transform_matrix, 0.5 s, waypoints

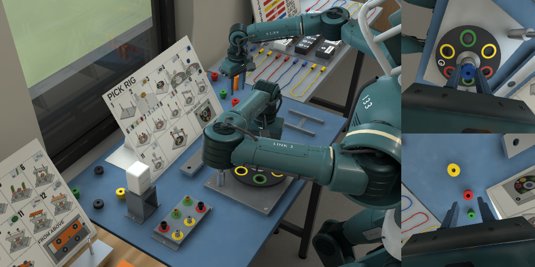R 611 -225 879, 0 0 -100, 27 96 0, 43. L 381 38 888, 0 0 -100, 96 27 0, 32. Base. Camera -27 979 1780, 43 -65 -63, -84 -54 -1
right matrix: -0.962 0.273 0.003 0.611 0.273 0.962 0.000 -0.225 -0.003 0.001 -1.000 0.879; gripper: 0.043
left matrix: -0.271 0.962 0.000 0.381 0.962 0.271 -0.003 0.038 -0.002 -0.001 -1.000 0.888; gripper: 0.032
base: 0.000 0.000 0.000

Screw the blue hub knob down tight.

right matrix: -0.960 0.282 -0.003 0.611 0.282 0.960 0.000 -0.225 0.003 -0.001 -1.000 0.880
left matrix: -0.276 0.961 0.000 0.381 0.961 0.276 -0.002 0.038 -0.002 -0.001 -1.000 0.888; gripper: 0.044
